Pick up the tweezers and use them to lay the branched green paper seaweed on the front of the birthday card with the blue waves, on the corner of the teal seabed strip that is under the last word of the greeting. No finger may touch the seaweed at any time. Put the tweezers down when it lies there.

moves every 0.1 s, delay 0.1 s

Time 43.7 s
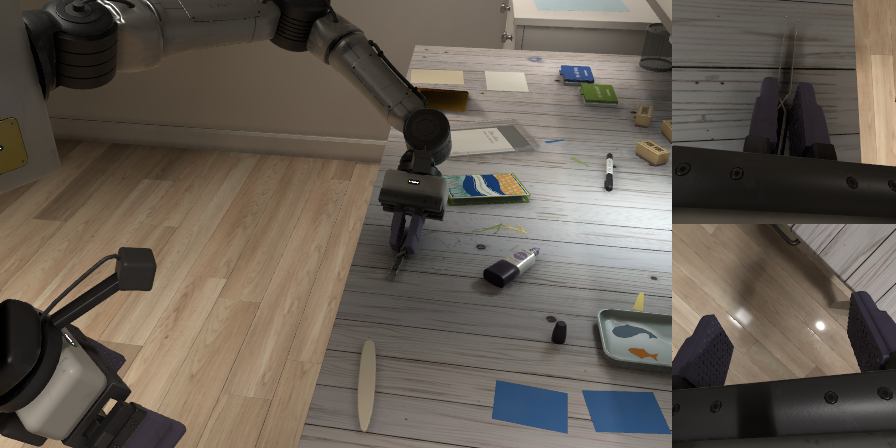C533 R458607351546581537565498424094e365609328 L523645464475565428406500533013e482581550

L509470513513505495500
L510477513516506494500
L509488513516506493500
L509494513516506493500
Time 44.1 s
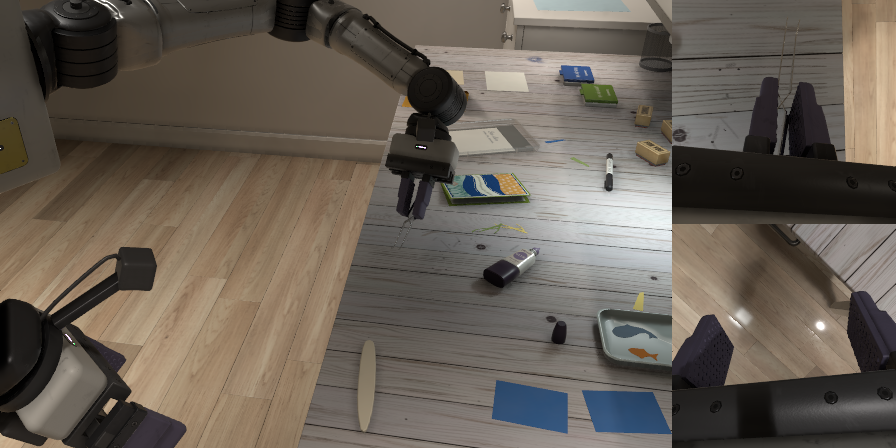C533 R458607351546581537565498424094e365609328 L526633468476578442408500539013e481578551

L510495514516506492500
L511495515516506492500
L512494515515506492500
L512495515515505491500
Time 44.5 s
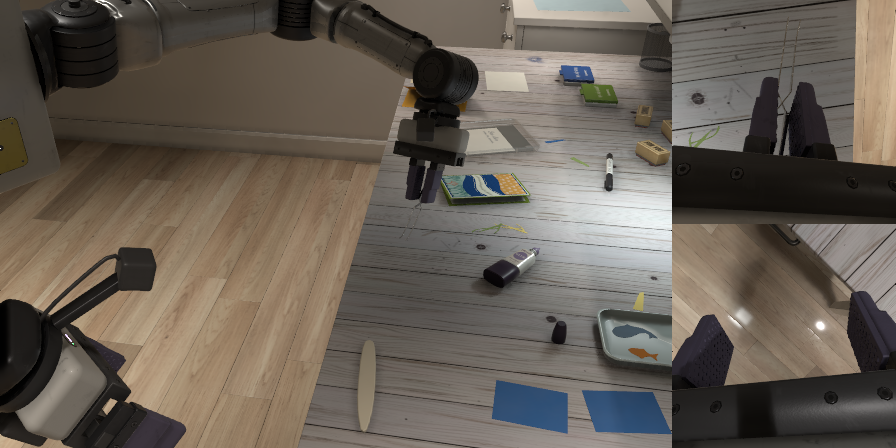C533 R458607351546581537565498424094e365609328 L530631475481591464412500547013e482578549

L512495515515505491500
Re501500500 L511495515515506491500e503495496
L511494514514506491500
L510494512512505492500
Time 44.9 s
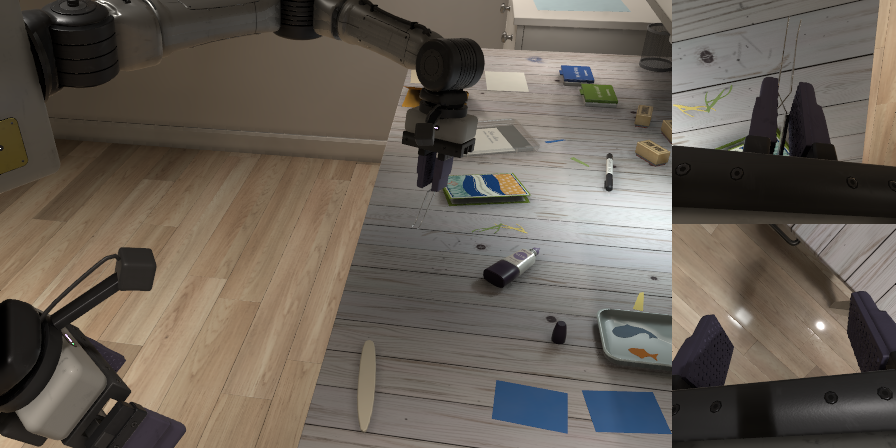C533 R458607351546581537565498424094e365609328 L535628481492599487416500555013e484577547

L506497509509504495500
L503499505505502497500
hold
L500500500
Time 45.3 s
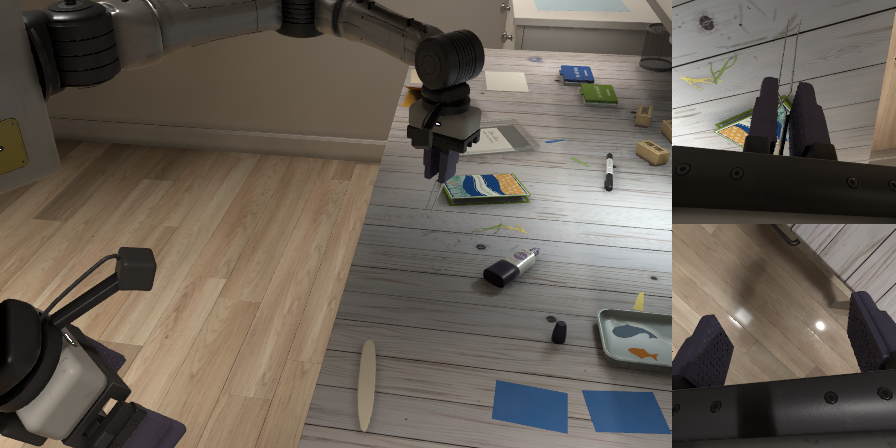C533 R458607351546581537565498424094e365609328 L538627485500600500419500559013e484576546

hold
L501500499
L505500499503501497500
L510501499507503494500
L513501498510505491500
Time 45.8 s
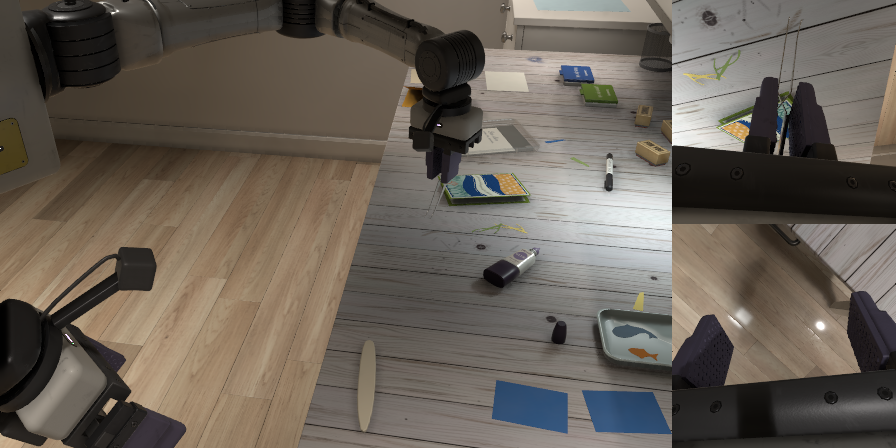C533 R458607351546581537565498424094e365609328 L540627485503600503420501560013e485576546

L515502498511505490500
L516503498512505489500
L516503498512505489500
L516503498512505489500
